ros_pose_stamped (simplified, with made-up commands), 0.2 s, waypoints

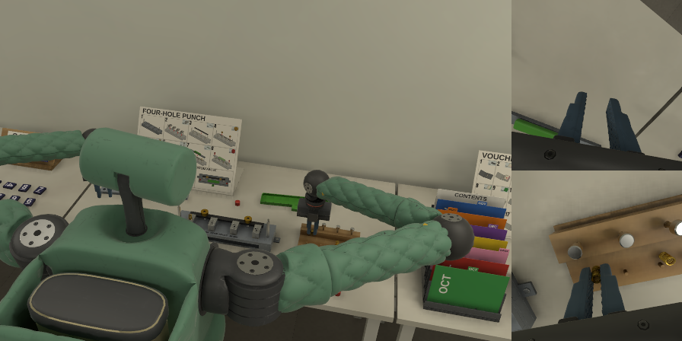R 715 -316 53, 0 -1 -100, 0 -100 1, 11. L 603 393 172, 0 0 -100, -34 94 -1, 26. Base. Camera -670 -395 1296, 79 16 -59, 21 -98 2
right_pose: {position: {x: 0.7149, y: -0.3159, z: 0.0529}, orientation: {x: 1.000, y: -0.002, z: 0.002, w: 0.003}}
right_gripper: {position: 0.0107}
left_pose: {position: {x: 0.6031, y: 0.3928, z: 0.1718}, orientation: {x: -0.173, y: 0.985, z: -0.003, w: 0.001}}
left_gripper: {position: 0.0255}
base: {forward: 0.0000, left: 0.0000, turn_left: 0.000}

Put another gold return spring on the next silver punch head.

right_pose: {position: {x: 0.7097, y: -0.2454, z: 0.1029}, orientation: {x: 0.994, y: 0.110, z: 0.000, w: 0.000}}
right_gripper: {position: 0.0000}
left_pose: {position: {x: 0.6029, y: 0.3930, z: 0.1719}, orientation: {x: -0.168, y: 0.986, z: -0.001, w: 0.000}}
base: {forward: 0.0000, left: 0.0000, turn_left: -0.001}
